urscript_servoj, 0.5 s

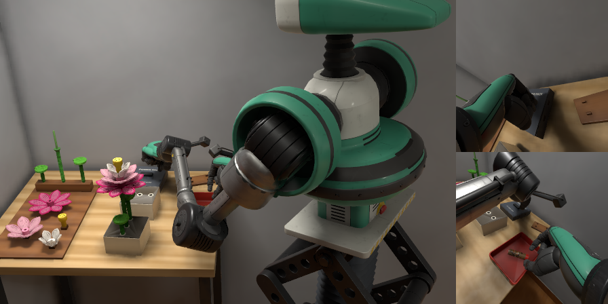R joints 24 20 -65 126 -20 -103 99, 376 5 80, 25 24 -94, 84 -53 9, 13, tips 15 27 125, 15 66 126, 6 43 74, -10 40 66, -22 39 60. L joints 38 10 -44 83 5 -48 26, 614 -26 58, 33 -9 -94, -87 37 -33, 0, tips 21 -44 80, 17 -48 124, 6 -44 74, -10 -40 66, -22 -38 60. Torso joints 268. Base. Camera -361 885 800, 54 -70 -46, -80 -61 -2
servoj([0.4263, 0.3565, -1.1354, 2.2020, -0.3418, -1.7953, 1.7202]) # right
rq_move(221) # right
set_thumb([0.015, 0.027, 0.125]) # right
set_index([0.015, 0.066, 0.126]) # right
set_middle([0.006, 0.043, 0.074]) # right
set_ring([-0.010, 0.040, 0.066]) # right
set_little([-0.022, 0.039, 0.060]) # right
servoj([0.6628, 0.1699, -0.7612, 1.4491, 0.0831, -0.8459, 0.4471]) # left
rq_move(255) # left
set_thumb([0.021, -0.044, 0.080]) # left
set_index([0.017, -0.048, 0.124]) # left
set_middle([0.006, -0.044, 0.074]) # left
set_ring([-0.010, -0.040, 0.066]) # left
set_little([-0.022, -0.038, 0.060]) # left
set_torso([0.268])
set_base([0.000, 0.000, 0.0000])

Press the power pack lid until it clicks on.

servoj([0.4263, 0.3566, -1.1348, 2.2014, -0.3410, -1.7943, 1.7202]) # right
rq_move(222) # right
set_index([0.015, 0.065, 0.125]) # right
set_little([-0.021, 0.039, 0.059]) # right
servoj([0.6533, 0.1617, -0.7637, 1.3910, 0.0680, -0.7842, 0.4493]) # left
set_index([0.017, -0.047, 0.125]) # left
set_middle([0.006, -0.043, 0.075]) # left
